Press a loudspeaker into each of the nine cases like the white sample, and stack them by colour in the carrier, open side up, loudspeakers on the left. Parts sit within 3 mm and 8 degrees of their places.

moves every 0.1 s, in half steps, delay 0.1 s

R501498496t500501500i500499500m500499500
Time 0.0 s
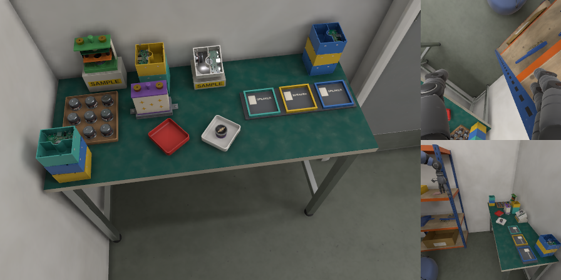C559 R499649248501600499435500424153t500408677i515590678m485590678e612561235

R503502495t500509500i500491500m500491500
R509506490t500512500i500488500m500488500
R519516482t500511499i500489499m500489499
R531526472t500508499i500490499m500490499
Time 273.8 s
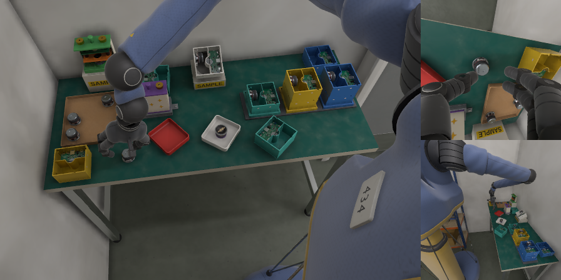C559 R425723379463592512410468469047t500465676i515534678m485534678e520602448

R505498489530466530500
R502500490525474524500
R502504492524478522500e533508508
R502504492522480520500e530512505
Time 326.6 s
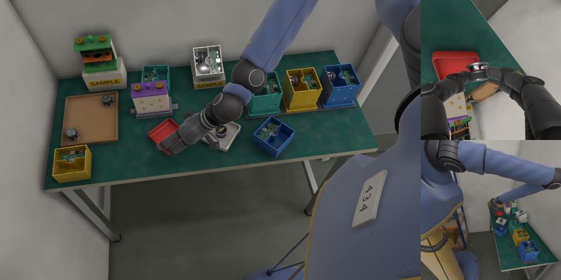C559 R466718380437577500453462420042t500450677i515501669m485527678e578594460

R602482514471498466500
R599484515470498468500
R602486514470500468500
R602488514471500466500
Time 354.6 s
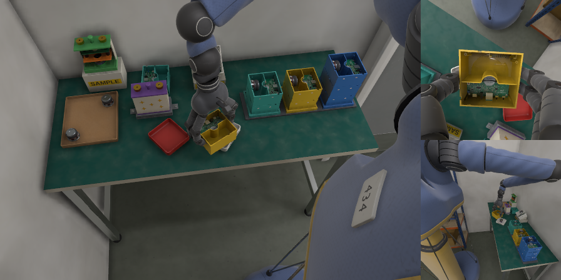C559 R500713391509599488420500440095t500439677i515556678m485556678e571587461

R628524516499486498500
R625528517500486498500
R621530516500486500500
R606536513500488500500
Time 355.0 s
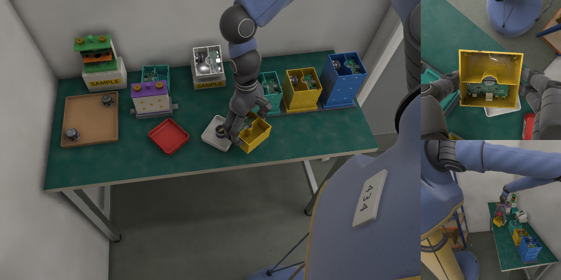C559 R527719395511599489427500431095t500439677i515556678m485556678e593581461

R588544510500490500500
R558546507500492500500
R534542504
R515530499
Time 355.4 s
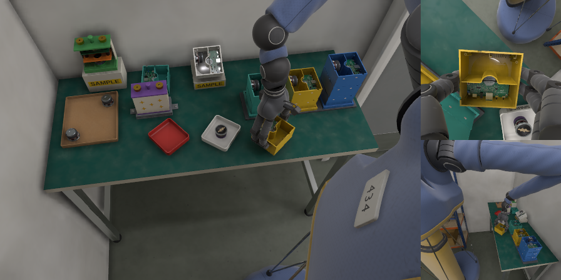C559 R546728398511599490433500426095t500439677i515556678m485556678e605577459

R505516497
R502504499500500500500
hold
hold
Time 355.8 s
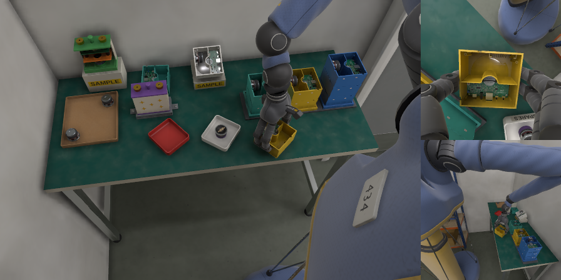C559 R547733398512599489433500425095t500439677i515556678m485556678e604578459

R500500498t500510500i500492500m500492500
Rt500503500i500497500m500497500
R500498498t500499500i500501500m500501500
R500494498t500498500i500502500m500502500
R500486498t500497500i500503500m500503500
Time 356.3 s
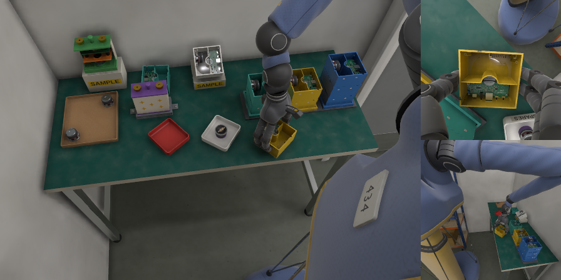C559 R547733398512599489433500425098t500437676i515557678m485557678e604578459

R501476496t500496500i500504500m500504500
R503460497t500494500i500508500m500508500
R503450497t500497500
R500456498i500505500
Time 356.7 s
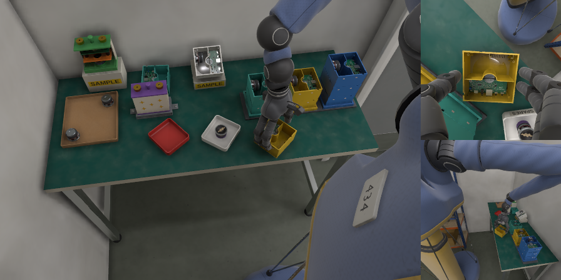C559 R548727398512599489433500425109t500432677i515563678m485563678e606576459

R501468496
R499484498
hold
hold
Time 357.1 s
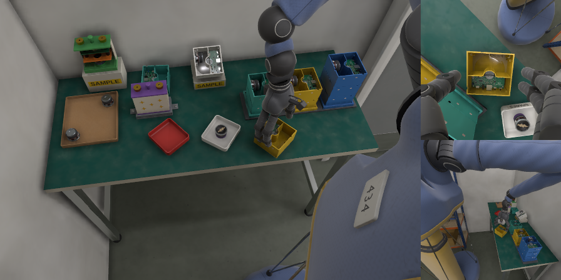C559 R547722398512599489433500426112t500432677i515566678m485566678e609573458

R502496499
R500496498t500507500i500496500m500496500
R488492497500498500500t500515500i500488500m500489500
R470488497500496502500t500513500i500488500m500488500
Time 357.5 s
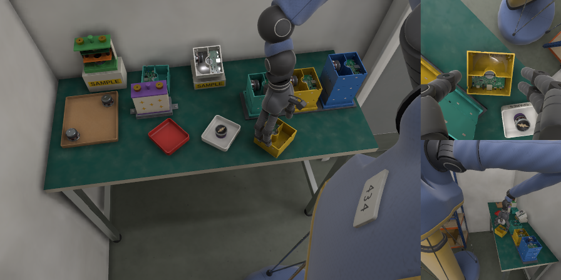C559 R547722398512599489433500425106t500436677i515564678m485564678e610573458

R443482499500492502500t500507500i500488500m500488500
R418476499501486502500t500502500i500488500m500488500
R393470499501484502500t500503500i500488500m500488500
R379466500501482504500t500505500i500488500m500488500e415528513
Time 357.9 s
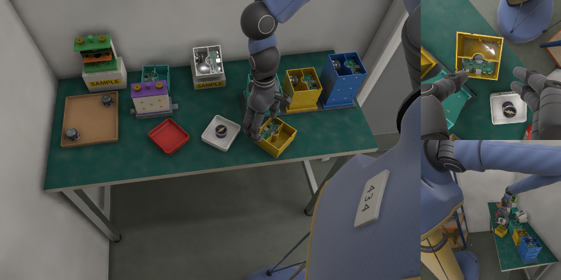C559 R533718398511599490439499421081t500446677i515548678m485549678e603577459

R372468501501480504500t500511500i500488500m500488500e407522513
R362466502501478504500t500512500i500488500m500488500e393522510
R360470502501478504500t500512500i500495500m500495500e390524505
R369478500501480504500t500512500i500495500m500495500e397520500
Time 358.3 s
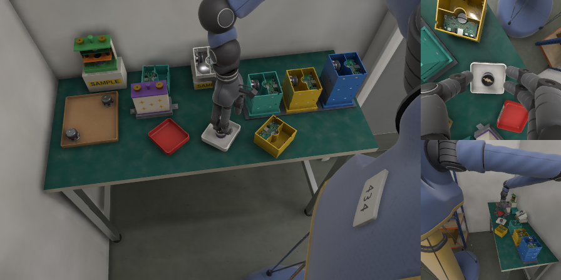C559 R506712399509599491451497413055t500457677i515534678m485534678e583583462

R372482501503480505500t500502500e396518496
R372484501503480505500t500504499i500493499m500492499e395516492
R370488500503480505500t500501500i500499500m500499500e396514488
R370492500501480504500t500507499i500498499m500497499e397512484
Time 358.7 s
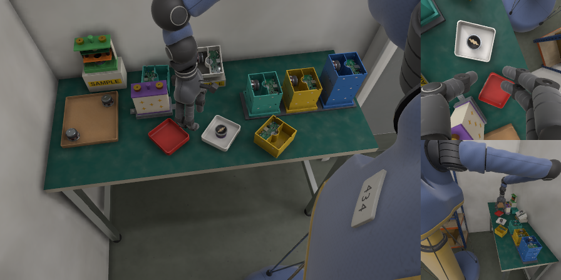C559 R479709399508599493464496407043t500464676i515529678m485529678e560587461

R370494500503480505500t500502500i500501500m500502500e398512480
R370498502503480505500t500502500i500498500m500499500e401510477
R370502500503480505500i500501501m500502501
R370506500503480505500m500501500
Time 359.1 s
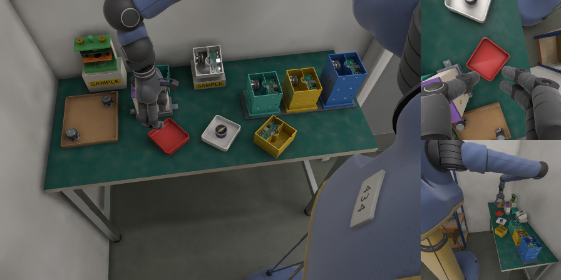C559 R451708400506600495479496402039t500468676i515529678m485529678e537589456

R372512501503480505500
R372514503503480507500i500501500e401506458
R372518501504480507500e392484452
R372518503505482505500e395486447
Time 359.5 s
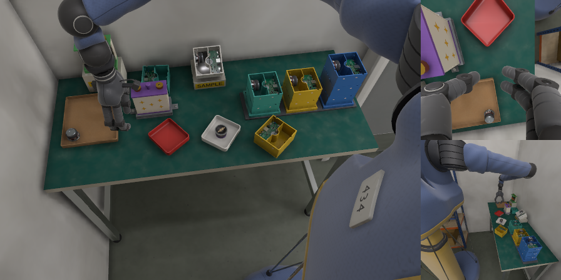C559 R423712400504600496493496400040t500468676i515530678m485530678e515591448

R374522503505482505500e397504439
R376528504503480505500e405514434
R378532502503480505500
R385534502505482505500
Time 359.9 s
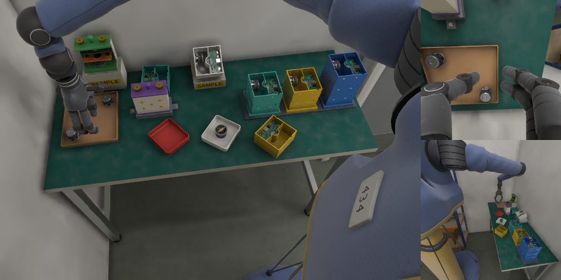C559 R396718400503600498508497400040t500468676i515530678m485530678e493590435

R405532502505486505500
R428528501505488505500
R458522503
R482516500501496502500
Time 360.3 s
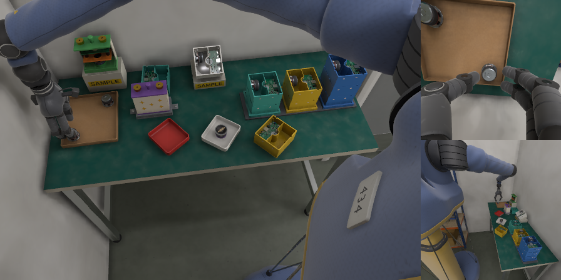C559 R377724401501600499518499402040t500468676i515530678m485530678e476594420

hold
R502500499501500502500
hold
hold
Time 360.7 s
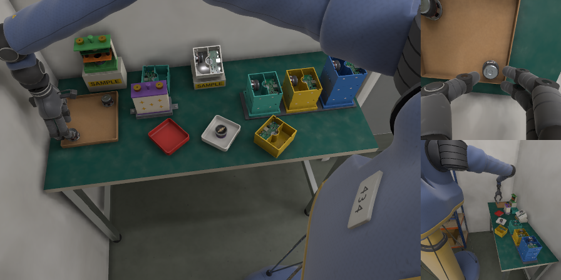C559 R375726401500600500519500402040t500468676i515530678m485530678e474596417

hold
hold
R500506500
R500516500
R502528500
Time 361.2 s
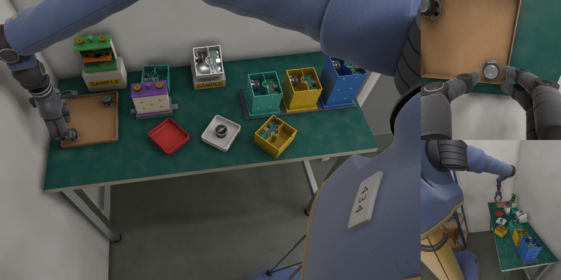C559 R375728401500600500519500402040t500468676i515530678m485530678e474596417

R500532500
R500528498
R501518496
R502508499
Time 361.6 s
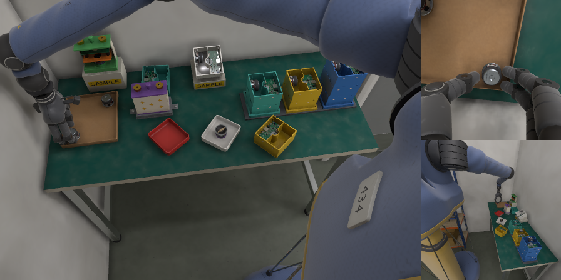C559 R375734401500600500518500402040t500468676i515530678m485530678e473600415

hold
hold
hold
Rt500503500i500495500m500496500
Rt500510500m500490500
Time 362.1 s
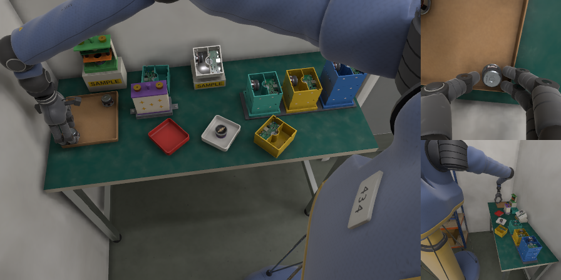C559 R375735401500600500518500402040t500468676i515530678m485530678e473601415

Rt500506500i500495500m500496500
Rt500501500i500495500m500495500
Rt500502499i500497499m500498499
Rt500506498i500496498m500495498
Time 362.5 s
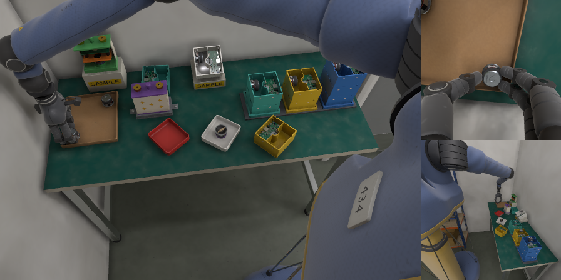C559 R375735401500600500518500402031t500472677i515526679m485525678e473601415

R502494499t500508497i500496498
R503486497t500508498
R505476495500504500500
R519462490500516500500i500495499m500495499
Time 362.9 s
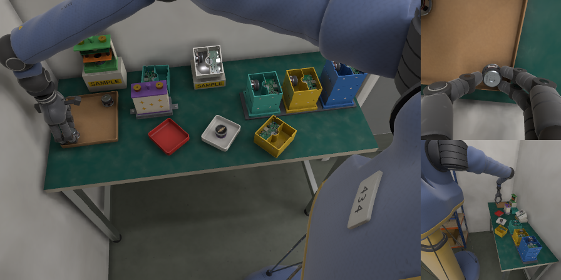C559 R375734401500600500518500402029t500474676i515526678m485525678e473601415

R539454482500532500500t500506498e526486531
R566456474500554500500e548492548
R584464464498570500500t500508497i500493498m500493498e563510554
R596480461498580500500e572532552
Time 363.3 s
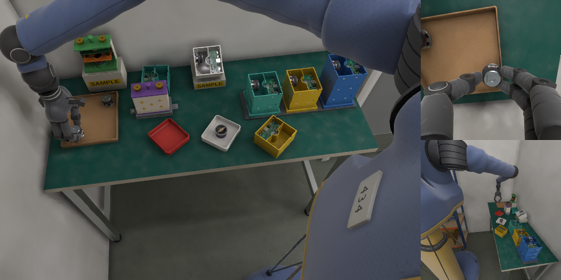C559 R385726398500600501489500401029t500474676i515526678m485525678e480597423

R596490459498582500500t500509497i500492498m500492498
R598504459498582500500
R596510459498582500500
R596522459498582500500e553524527
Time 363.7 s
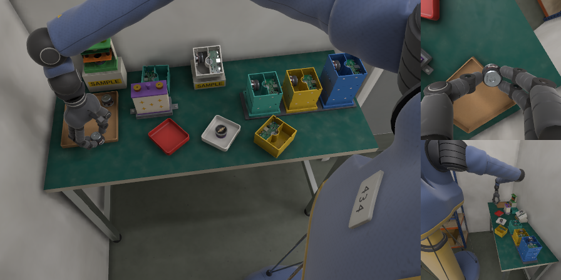C559 R405724390499600501435500424028t500474676i515526678m485525678e496603434

R594532460498580500500e546522521
R582538466499570498500e542530514
R562540473499552498500e533534508
R537532482498532500500e520526503
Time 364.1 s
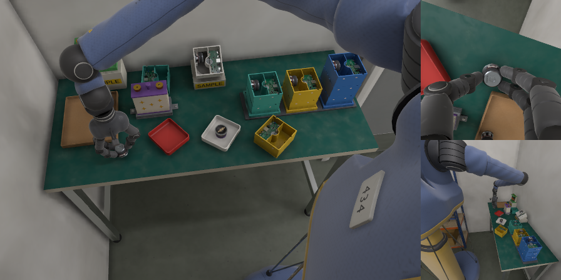C559 R423732383500600500405500468028t500474676i515526678m485524678e507608439

R517522490498514500500
R505512495
hold
R502498499500500500500
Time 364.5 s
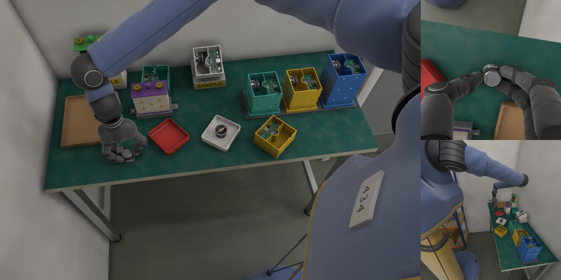C559 R426736382500600500403500478028t500474676i515525678m485524678e509612439

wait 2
Rt500505499i500496499m500496499
R500498498t500501500i500499500m500499500
R500496498t500499500i500501500m500501500
Rt500497500i500503500m500503500
R500490498t500496500i500504500m500504500
R501480496501498502500t500493500i500507500m500508500
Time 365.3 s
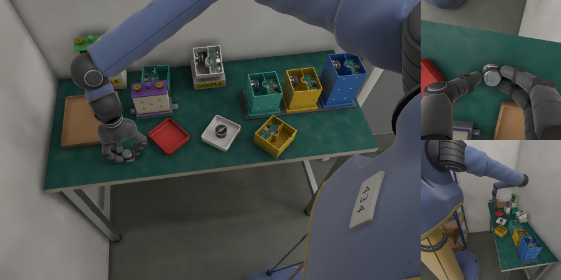C559 R426736382500600500403500478032t500472676i515527678m485526678e510612440

R501466494504494507500
R503458495507490514500t500496500
R504456493511482525500
R503460486513474532500
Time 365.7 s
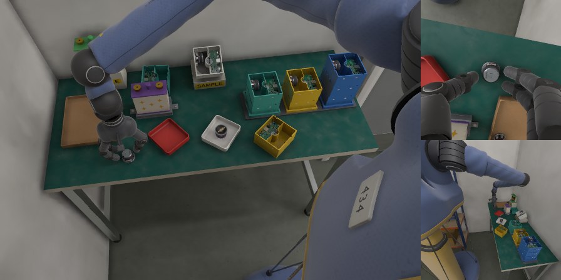C559 R426731381495600502404496474046t500466676i515534678m485533678e512610442

R504468484519468540500
R504478484523466542500e568498526
R504488484525468541500e568504524
R504492484526470539500e570512518
